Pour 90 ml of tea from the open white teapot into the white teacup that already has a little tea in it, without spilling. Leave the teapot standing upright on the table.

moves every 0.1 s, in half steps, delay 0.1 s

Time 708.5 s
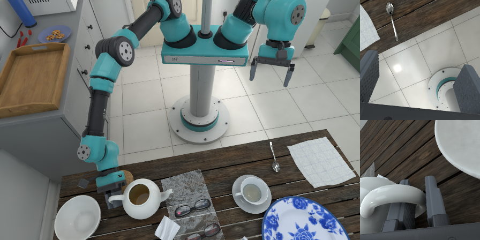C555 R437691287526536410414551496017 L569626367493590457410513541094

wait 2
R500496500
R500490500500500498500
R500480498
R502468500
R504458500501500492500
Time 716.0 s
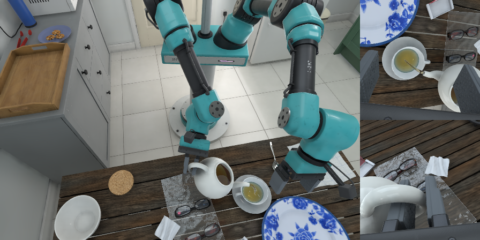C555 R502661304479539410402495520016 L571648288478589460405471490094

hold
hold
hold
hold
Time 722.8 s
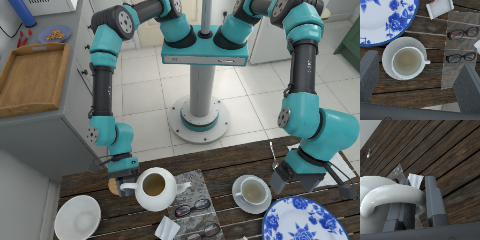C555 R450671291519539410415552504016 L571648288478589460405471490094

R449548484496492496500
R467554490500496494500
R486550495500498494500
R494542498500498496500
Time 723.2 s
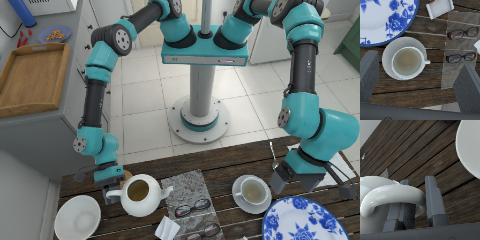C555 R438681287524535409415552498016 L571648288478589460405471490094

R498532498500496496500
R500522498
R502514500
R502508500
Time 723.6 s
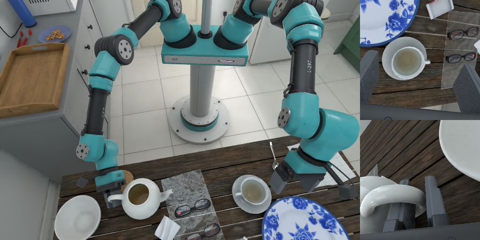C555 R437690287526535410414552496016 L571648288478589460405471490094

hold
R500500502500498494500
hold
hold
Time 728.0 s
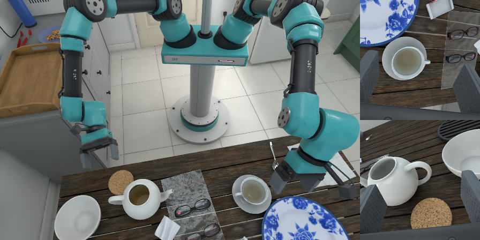C555 R427665316526522406404517477094 L571648288478589460405471490094

hold
hold
hold
hold
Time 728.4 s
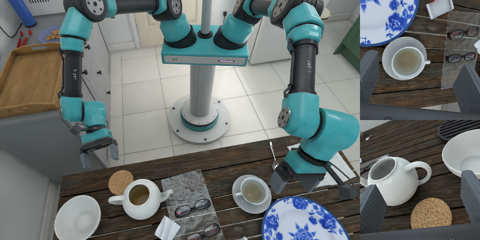C555 R427665316526522406404517477094 L571648288478589460405471490094

hold
hold
hold
hold
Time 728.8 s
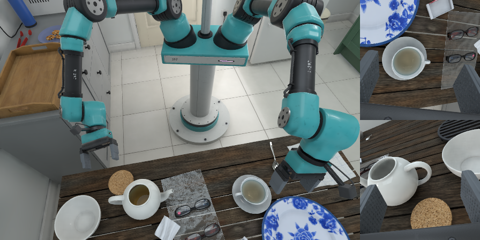C555 R427665316526522406404517477094 L571648288478589460405471490094

hold
hold
hold
hold
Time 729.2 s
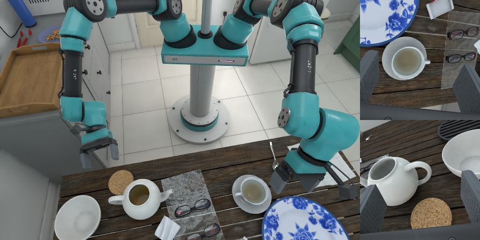C555 R427665316526522406404517477094 L571648288478589460405471490094

hold
hold
hold
hold
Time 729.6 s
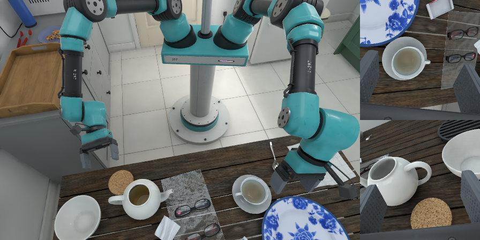C555 R427665316526522406404517477094 L571648288478589460405471490094

done
